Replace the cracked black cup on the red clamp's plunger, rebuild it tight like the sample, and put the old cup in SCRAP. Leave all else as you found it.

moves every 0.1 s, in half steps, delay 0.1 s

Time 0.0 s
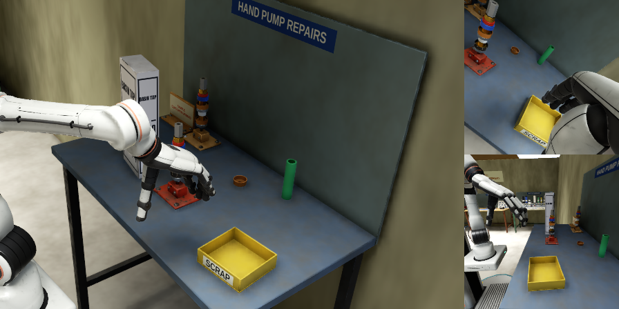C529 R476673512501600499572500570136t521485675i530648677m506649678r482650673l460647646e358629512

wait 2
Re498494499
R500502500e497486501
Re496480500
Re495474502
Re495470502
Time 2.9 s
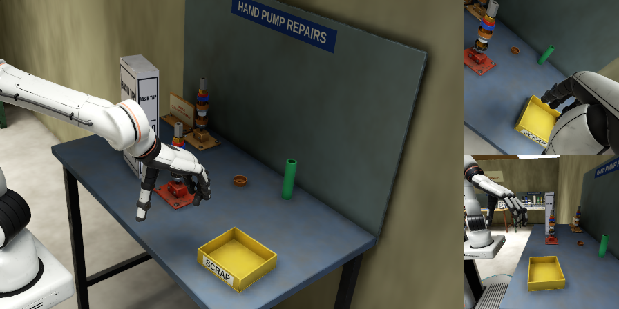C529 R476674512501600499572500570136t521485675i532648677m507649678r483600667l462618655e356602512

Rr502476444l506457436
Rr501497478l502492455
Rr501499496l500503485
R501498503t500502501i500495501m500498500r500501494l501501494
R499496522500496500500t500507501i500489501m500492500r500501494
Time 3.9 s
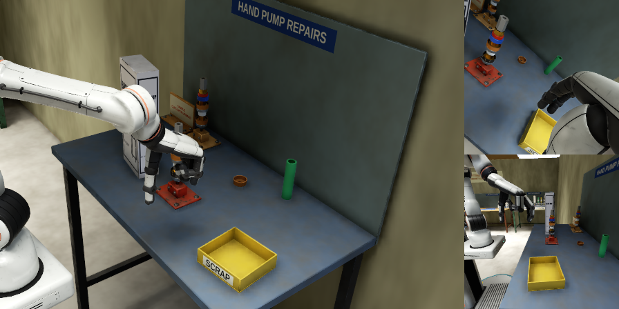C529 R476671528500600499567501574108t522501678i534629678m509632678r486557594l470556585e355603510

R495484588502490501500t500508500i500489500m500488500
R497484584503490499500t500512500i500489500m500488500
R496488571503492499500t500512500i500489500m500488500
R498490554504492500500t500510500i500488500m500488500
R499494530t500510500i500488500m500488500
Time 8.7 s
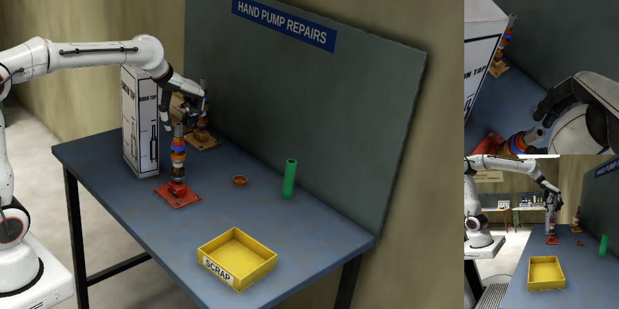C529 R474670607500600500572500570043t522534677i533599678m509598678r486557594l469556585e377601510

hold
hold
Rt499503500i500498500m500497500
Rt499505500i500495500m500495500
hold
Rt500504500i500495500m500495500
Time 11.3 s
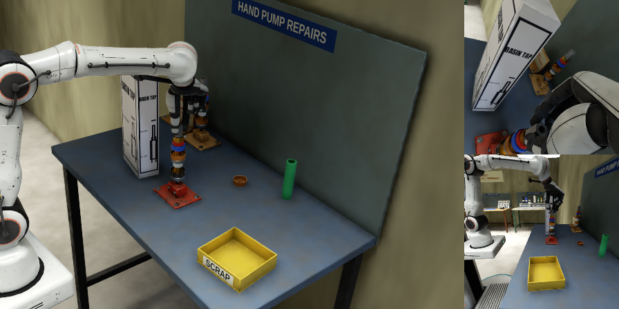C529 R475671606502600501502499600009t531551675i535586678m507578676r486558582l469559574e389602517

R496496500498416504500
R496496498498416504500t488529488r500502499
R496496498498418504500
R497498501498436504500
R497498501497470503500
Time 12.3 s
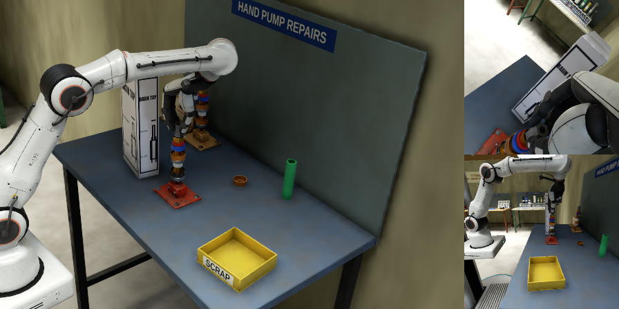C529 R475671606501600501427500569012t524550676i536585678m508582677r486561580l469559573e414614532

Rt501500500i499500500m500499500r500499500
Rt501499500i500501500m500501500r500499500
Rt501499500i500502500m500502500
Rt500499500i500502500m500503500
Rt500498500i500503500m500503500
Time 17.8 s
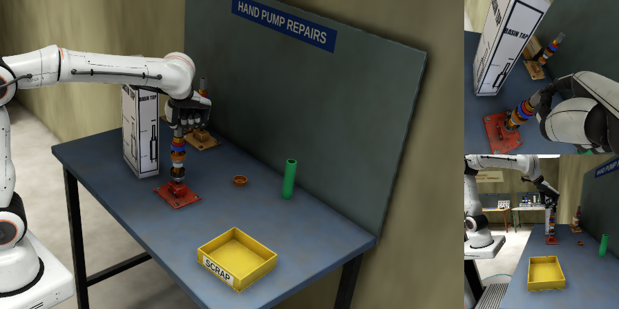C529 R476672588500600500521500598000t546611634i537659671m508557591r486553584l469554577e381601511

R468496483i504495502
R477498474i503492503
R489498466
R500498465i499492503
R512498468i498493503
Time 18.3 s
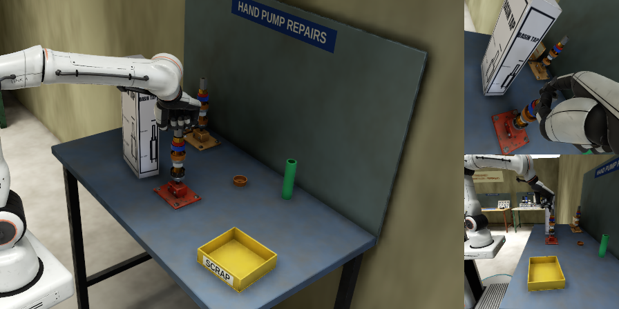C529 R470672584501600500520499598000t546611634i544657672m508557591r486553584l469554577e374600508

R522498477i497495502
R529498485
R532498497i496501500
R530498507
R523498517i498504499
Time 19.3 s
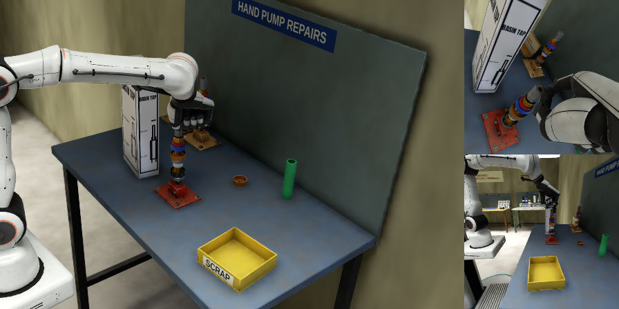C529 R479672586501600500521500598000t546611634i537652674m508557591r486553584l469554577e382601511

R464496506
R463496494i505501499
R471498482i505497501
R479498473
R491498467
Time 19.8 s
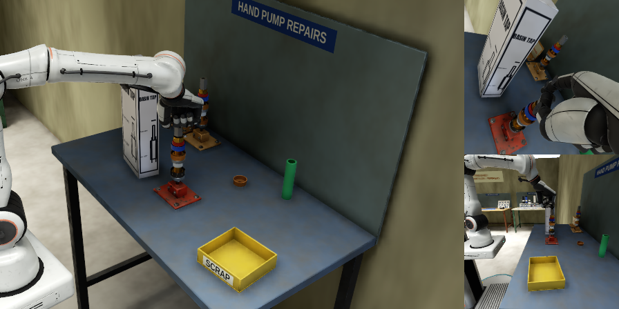C529 R471671587501600500521500598000t546611634i543662670m508557591r486553584l469554577e376600509

R500498465i499495502
R511498470i497494502
R522498475i497493503
R531500485i496494503
R535500496
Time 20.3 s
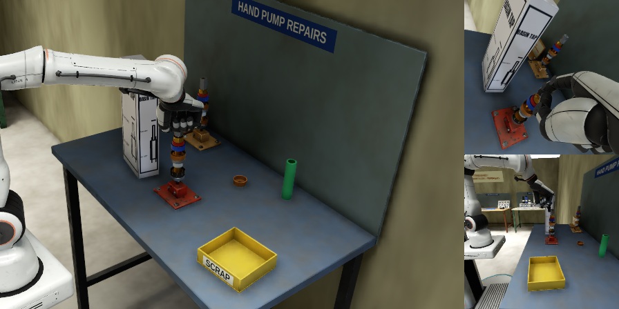C529 R473671580501600501519499598000t546611634i547654672m508557591r486553584l469554577e375600508

R532500508
R522500519i495503499
R513498519
Ri496506498
R499498502i500506498
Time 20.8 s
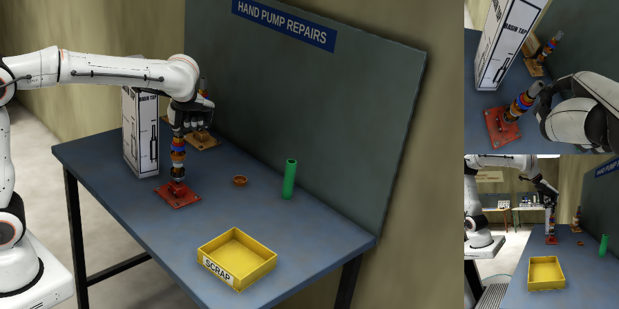C529 R479671583500600500520500598000t546611634i538651674m508557591r486553584l469554577e382601511

Ri501506498
Ri502505498
Ri503504498
R499498502
R496498514i503502499
R491498525i503502499
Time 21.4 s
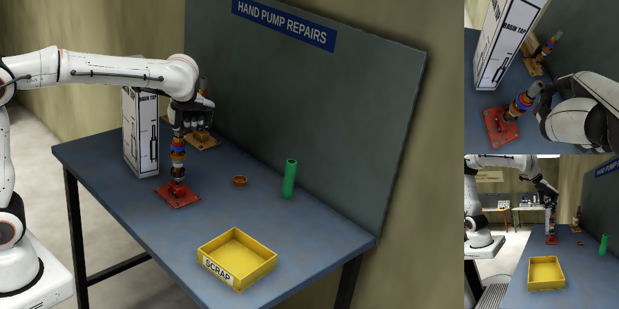C529 R480671583501600500521500598000t546611634i539656672m508557591r486553584l469554577e382601511

R484498526
R476498520i503501500
R469498510i503500500
R467498500i504498501
R469498486i503496502
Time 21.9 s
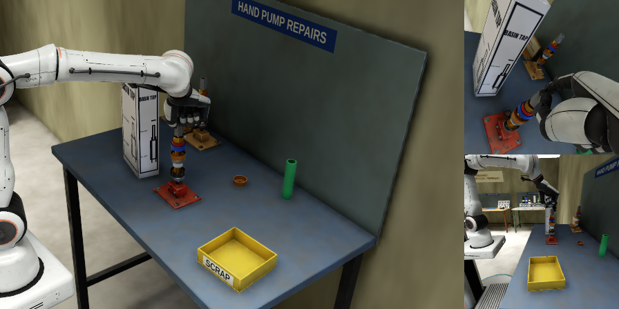C529 R476671588501600500521500598000t546611634i540661670m508557591r486553584l469554577e380601510

R475500478i502494502
R485500471
R495500467i498494502
R508498468i497495502
R519498473i497495502
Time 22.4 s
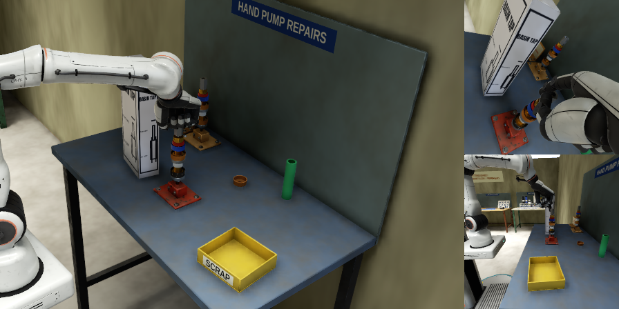C529 R470671583501600501520499598000t546611634i545657671m508557591r486553584l469554577e374600508

R526500481i496496502
R532500488
R530500487
R521496483500504500500i497503499
R508474488500516500500i499503499
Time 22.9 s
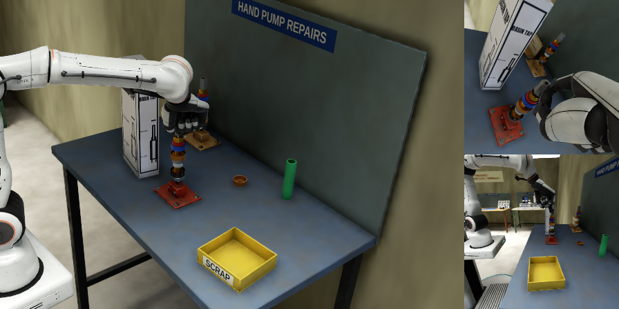C529 R476671579501600500520499598000t546611634i541652674m508557591r486553584l469554577e378601509

R502450496498530499500i500503499
R496442514498536499500i501502499
R495450531500538500500
R492472556501538498500
R489490578499536497500
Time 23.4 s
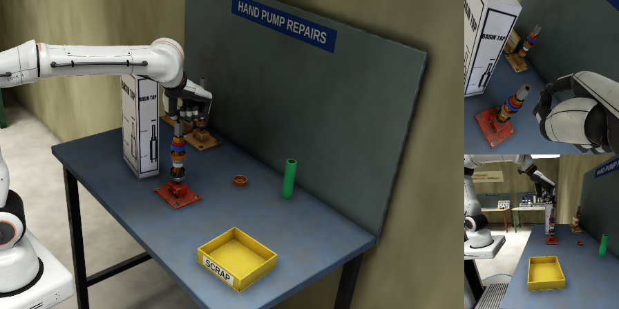C529 R477660581500600500544500590000t546611634i540655673m508557591r486553584l469554577e373600507

R487498591501536498500
R487498591501536498500
R489500576501536498500
R491500559501534498500
R495500531501522498500
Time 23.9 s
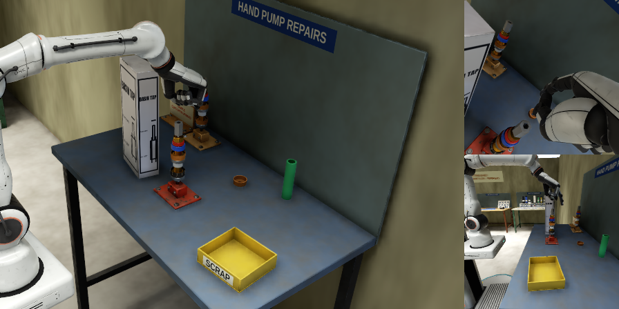C529 R475659603500600500572500569000t546611634i540655672m508557591r486553584l469554577e376600509

hold
R499498497
hold
hold
Rt500491511i499500501m500498506
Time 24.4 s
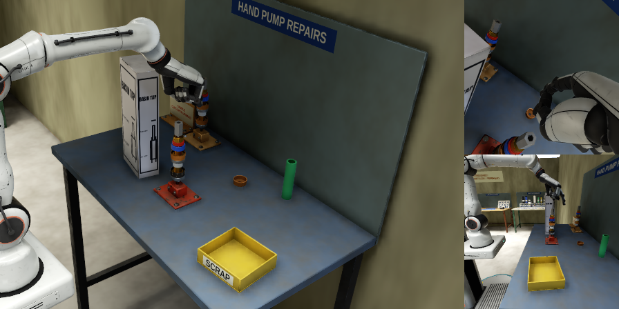C529 R474659607501600500579499562000t546611634i540655672m508557591r486553584l469554577e377600510

Rt496463533i497497503m499501534r500501501
Rt486410545i495495504m500536574r500500502l501500502
Rt481395531i494493503m501582577r500502507
Rt481419511i496495502m502580550r500501506l501502506
Rt487454495m501552513l501501505
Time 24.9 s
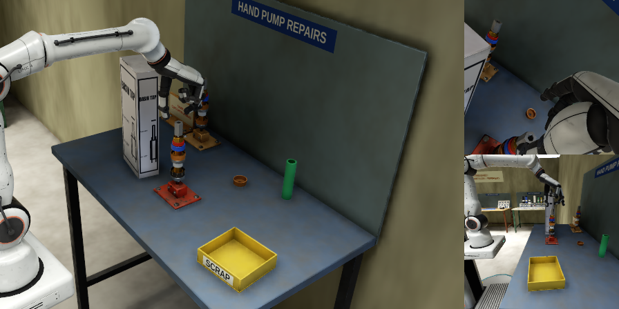C529 R474659607501600500579499562092t532516681i535650676m508609674r486554588l469554579e377601510

Rt493479495m501525500r500501502
Rr500501502l501501502
Rl500501501
Rt499505501i500494501m500496500r500502503
R498502499502512501500t500512501i500489501m500489500
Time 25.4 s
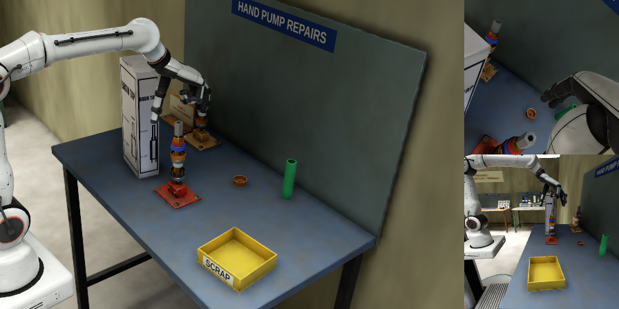C529 R474659607501600500579499562136t522485675i534649677m509649678r486556592l470555585e377600510

R498506499502526501500t500516501i500485501m500488500r500501501
R498510499500534500500t500513500i500488500m500488500
R501510498498534499500t500512500i500488500m500488500
R501512498498534499500t500513500i500488500m500488500
R500512500501534498500t500514500i500488500m500488500
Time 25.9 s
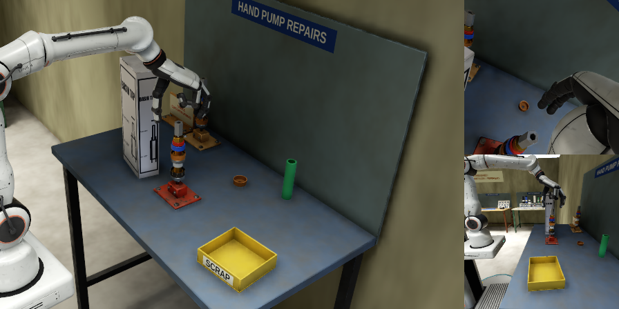C529 R474661607500600501592499540102t522505677i534628678m509630678r486557594l469556585e377601511

R498514499500534500500t500512500i500488500m500488500
R498516499498532499500t500510500i500488500m500488500
R498516499498532499500t500510500i500488500m500488500
R498516499500534500500t500509500i500488500m500488500
R498514499499534502500t500509500i500488500m500488500
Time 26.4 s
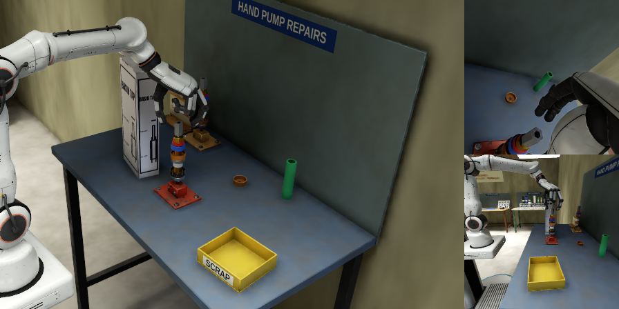C529 R474665607501600501600499509065t522523677i534609678m509611678r486557594l469556585e379601514

R501512498497532501500t500509500i500495500m500490500
R499510497498532499500t500502500i500496500m500495500
R498510499500534500500t500503500i500498500m500497500
R498508499499534502500t500501500i500498500
R500506500497532501500t501512498i499494499m500494499r500501498l501500498
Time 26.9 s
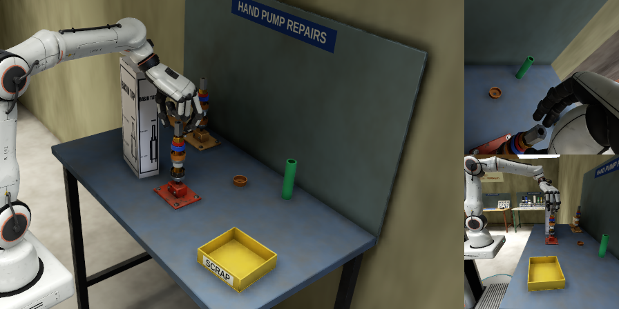C529 R474668607501600501597499476046t522531677i534599678m509599678r486557594l469556585e383602521

R501504498497520501500t500503500i500499500m500499500r499500500l501500500
Ri500501500m500501500r500500501
R499498497500500500500t499496501l500500501
hold
hold
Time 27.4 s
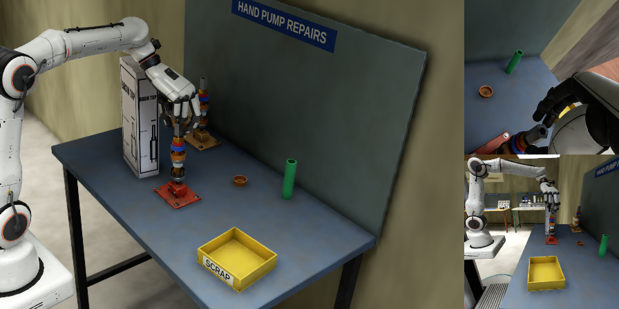C529 R474669607501600500593499464042t522535677i533598678m509598678r486557594l470556585e385603526

R499500497500498500500t500503500i500498500m500498500
R499500497500496500500t500506500i500495500m500495500
R499498497500494500500
R499498497500494500500t500505500i500495500m500495500
R500498496502496501500t500504500i500495500m500495500
R502498496502496501500t500504500i500495500m500495500
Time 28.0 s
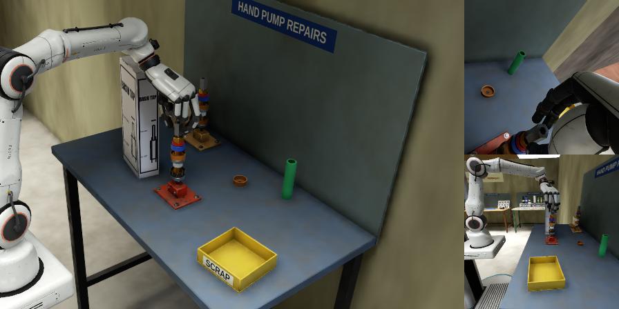C529 R474669607501600500595499468032t522541677i533594678m509593678r486557594l470556585e385603525

R501498498500496500500t500504500i500495500m500495500
R499498497500496500500t500504500i500495500m500495500
R499498497500496500500t500504500i500495500m500495500
R499498497500488500500t499500500i500495500m500495500
R499500497500456500500t500504499i500498499m500499499r500500499
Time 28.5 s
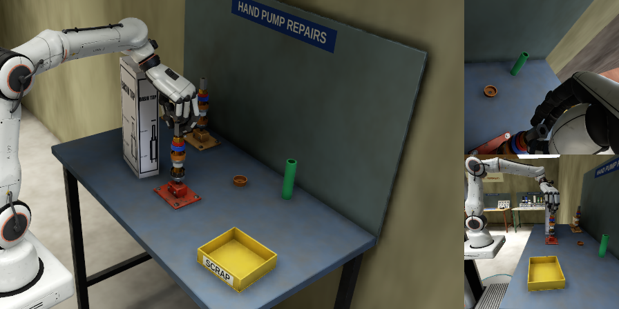C529 R474669607501600500596499472020t522545677i534586678m509586678r486557594l470556585e384603524

R500500496500424500500t500510497i499496498m500497498r500500496l500500497
R498498495502420501500t501517495i499494498m500495497l501500496
R498498495503430499500t501518494i499492497m499493497r500500496l501501496
R500498496503434499500t501517495r500500496l501501496
R500498496503438499500i498491497m499492497r500500496
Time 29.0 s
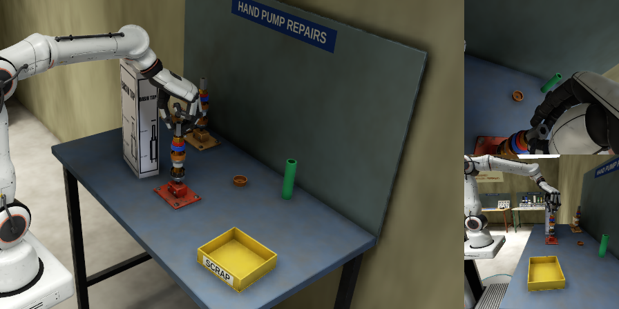C529 R474670607500600499596500528017t522547676i534585678m509585677r486557590l470556581e378601513

R500498496504444500500r500500496l501501497
R500496496504446502500r500501496l500501497
R501498498502446501500
R501498498502446501500m500493497r499501496l500501497
R501498498502446501500
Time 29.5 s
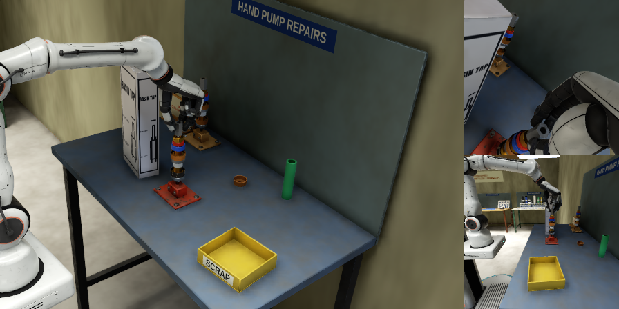C529 R474670607501600499567500574016t522548676i533586678m508585677r487558584l470558576e377601511

R501498498502446501500r499501497l500501497
R501496498502446501500
R501498498502440501500t500516495r500502498l500501498
R501498498501434503500
R501498498501430503500
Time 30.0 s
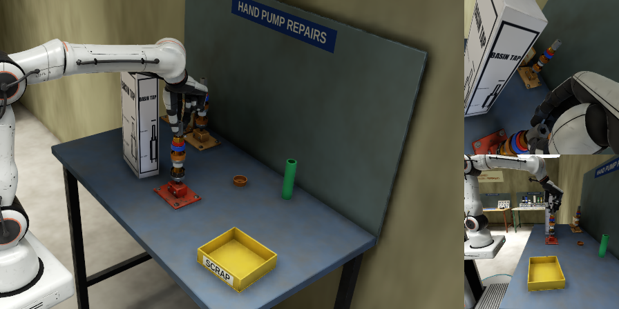C529 R474670606502600500521500598016t522548676i533586678m508585677r486559580l469559573e385602515

R501498498501424503500r499502499
R501498498499416502500
R500498500498414504500
R500498500498418504500
R500498500498424504500
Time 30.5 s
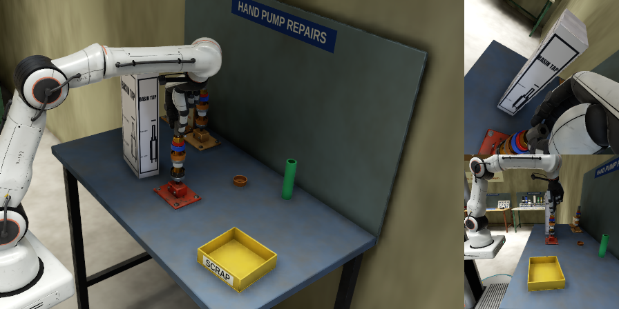C529 R474670606502600501450501587016t522548676i533586678m508585677r485561579l469560572e405608527

R500494500498446504500
R500492500498476504500
R498490499
hold
hold
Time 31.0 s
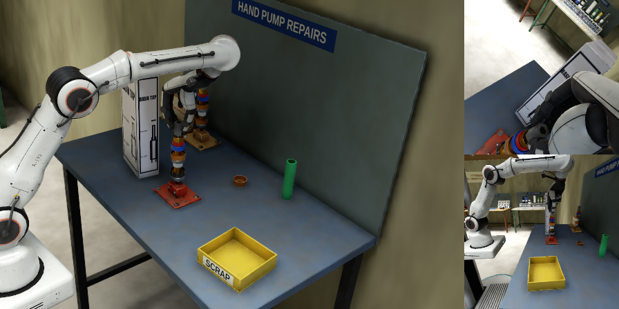C529 R475670606501600501421500561016t522548676i533586678m508585677r485561579l469560572e417616535

R498492499500502500500t500510497i499494498m500496498
R498494499500504500500t500502500i500498500m500499500
R496496498500504500500t500499500i500501500m500501500
R498498499500504500500t500499500i500502500m500501500
R499500497500506500500t500499500i500502500m500502500
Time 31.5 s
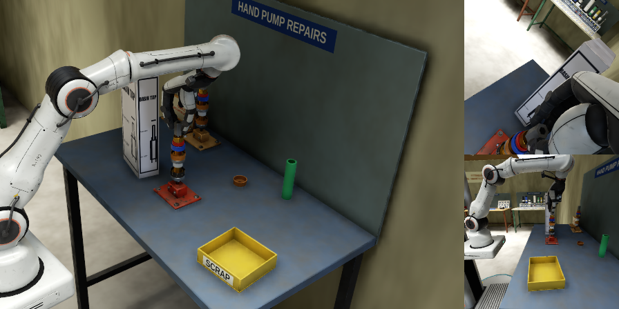C529 R475669606501600500422500563019t522546677i534586678m508586678r485561579l469560572e416616535

R499502497500510500500t500499500i500503500m500503500
R497502497500536500500t500495500i500505500m500506500r500499502l500499502
R497500497500564500500t500494500r501495505l501496504
R497496497501576498500t500496500r500497509l500498506
R496496498501582498500r500499505l502497506
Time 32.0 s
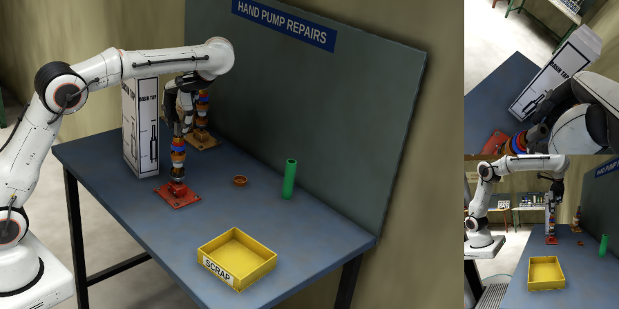C529 R475670606500600499442500581029t522541677i534592678m508591678r486559581l469558574e410611529

R496498498503584497500r500500504l501499508
R497498497503578497500r500500503
R497496497502572496500l500501504
R496496498502568496500r500500503l501500502
R496498498502564496500r500500503
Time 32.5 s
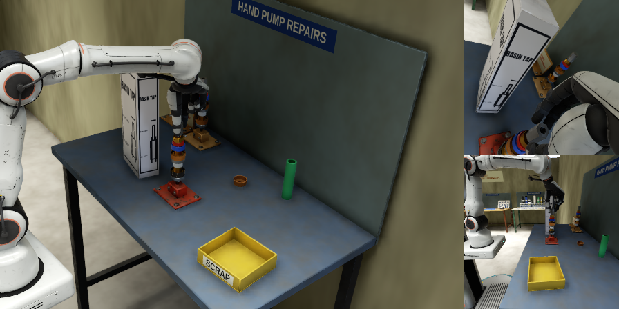C529 R474670606499600500511501599032t522539677i534593678m508592678r486557589l469555583e389602518

R496498498500558496500r500500503
R498498499500554496500r500500503
R498498499499554497500m501501500
R498500499499554497500r500500501
R497498501499554497500
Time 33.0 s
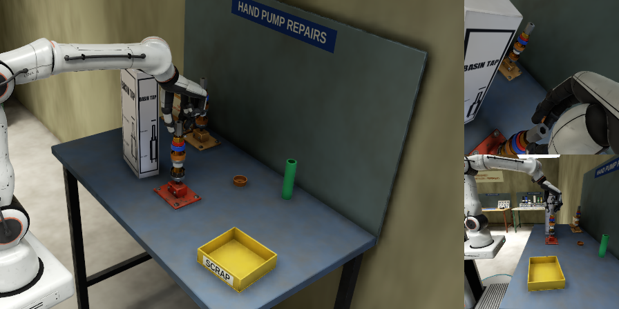C529 R474669606499600500562500579032t522539677i534593678m509593678r486557594l470555585e378601511

R497498501499554497500
R498498499499554497500
R500500500499560497500
R500498500498566499500
R500498500498570499500
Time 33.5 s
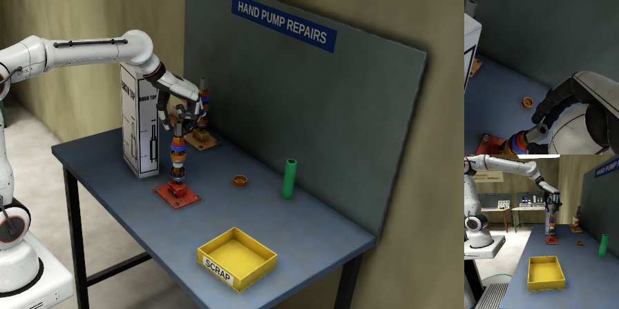C529 R474669607500600501593499537032t522539677i534593678m509593678r486557594l470555585e377601511

R500500500496578498500
R502500501496588498500
R501500503498570499500
R499500502497532501500
hold
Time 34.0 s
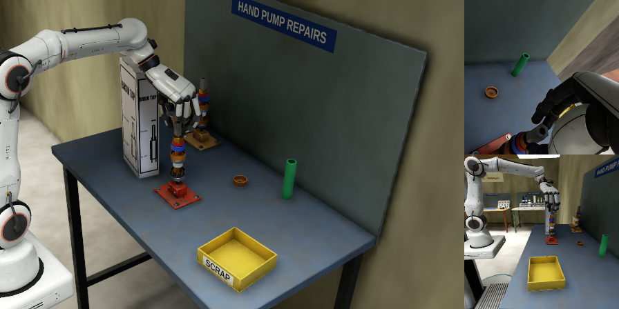C529 R474669607501600502595499468032t522539677i534593678m509593678r486557594l470555585e384603524

R500498496497500501500
hold
Rt500501500i500499500
Rt500506500i500494500m500495500
R499500497500496500500
Rt500505500i500494500m500495500
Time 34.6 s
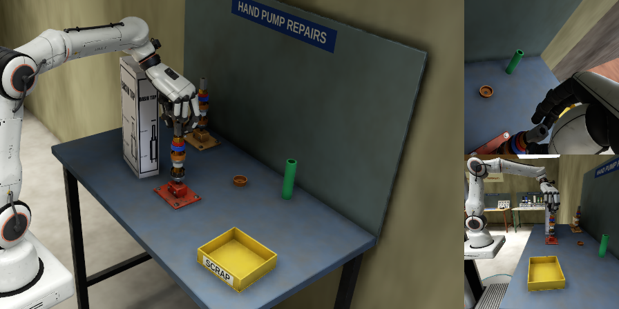C529 R474669607501600500594499465030t522541677i534591678m509593678r486557594l470555585e385603526

R499498497500496500500t499505500i500494500m500495500
R499498497500494500500t499505500i500499500m500495500
Rt500502500m499500500
R499498497500496500500t501506498i499495498m499497498r500500499l500500499
R499500497500494500500t501512496i498491497m499494497r500500496l501500496
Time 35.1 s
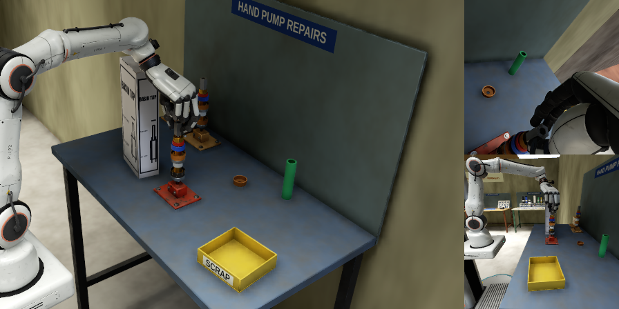C529 R474669607501600500595499469019t522547677i534587679m509587679r486557594l470555585e385603525

R499498497500472500500
R499498497500436500500t501512497i499492498m500494498r500500496l501501496
R498496495502416501500t501514496i499491498m500493498r500500496l501501496
R498496495503422499500t501516495m500492497r500500496
R500498496503432499500t500516495i498490497r500501496l500501497
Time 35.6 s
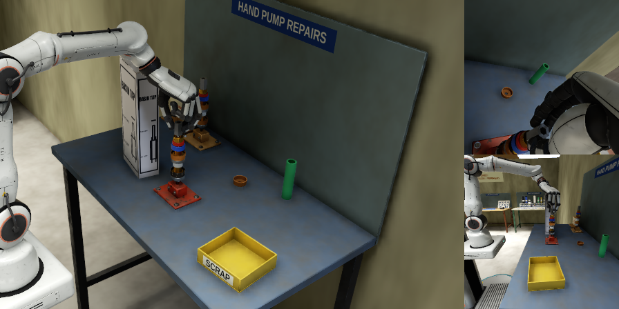C529 R474669607500600499600500509016t523549677i534585678m509587678r486557588l470556580e380601516

R499498497504438500500r500501496l500501497
R500498496504442502500r500501496l500501497
R500498496502446501500
R499498497503446499500r499501497l500501497
R500498496503446499500
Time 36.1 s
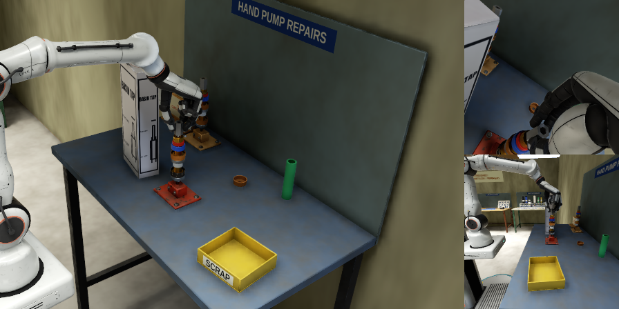C529 R474669607500600499578500563015t522549676i534584678m508586678r486558583l470557575e377601510

R500498496502446501500
R501498498501444503500t499516495r500502499l500501499
R501498498501444503500
R502498496502442501500
R502498496502436501500r499502499
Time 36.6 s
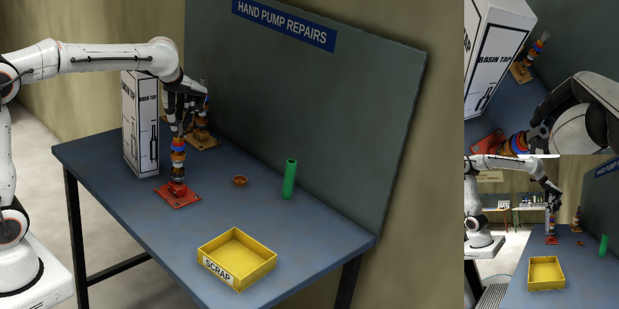C529 R474669607501600499537500593015t522549676i534584678m508586678r486560580l469559572e382601514

R501498498501432503500
R501498498501428503500
R501498498501422503500
R501498498498418504500
R503498499498418504500
